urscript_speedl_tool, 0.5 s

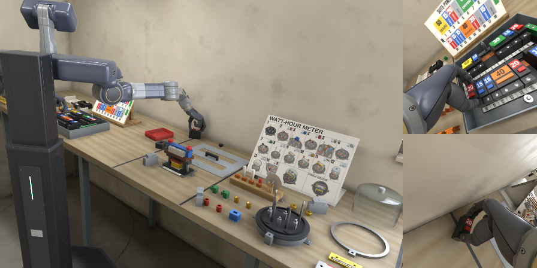R 21 602 1712, 0 100 0, 99 0 -12, 42, tips 15 14 125, 24 71 126, 6 73 125, -10 40 66, -21 39 59. L -818 580 1761, 0 100 -1, -60 -1 -80, 39, tips 14 -16 124, 24 -69 125, 7 -69 125, -10 -43 56, -22 -42 51. Base. Camera 658, 3 34 94, 100 -9 0

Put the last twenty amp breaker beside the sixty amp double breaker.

speedl(in_tool([-0.002, 0.000, -0.027, 0.00, 0.00, 0.00]), a=5) # right
rq_move(192) # right
set_thumb([0.003, 0.038, -0.007]) # right
set_index([-0.001, -0.018, -0.003]) # right
set_middle([-0.001, -0.021, -0.006]) # right
set_ring([0.000, 0.000, -0.009]) # right
set_little([0.001, 0.002, -0.009]) # right
speedl(in_tool([-0.001, 0.000, 0.023, 0.00, 0.00, 0.00]), a=5) # left
rq_move(192) # left
set_thumb([0.000, 0.000, 0.000]) # left
set_index([0.000, 0.000, 0.000]) # left
set_middle([0.000, 0.000, 0.000]) # left
set_ring([0.000, 0.000, 0.000]) # left
set_little([0.000, 0.000, 0.000]) # left
set_base([0.000, 0.000, 0.000])
